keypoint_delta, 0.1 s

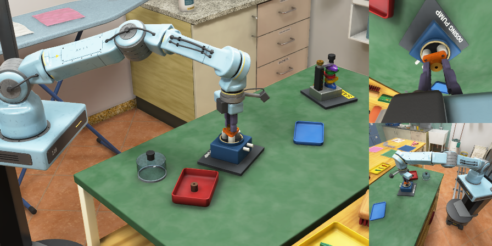R 99 811 1443, 0 100 0, -40 0 92, 21. Base. Camera 920, -2 48 88, 100 5 0

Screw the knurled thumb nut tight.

R494500500484500516520500482
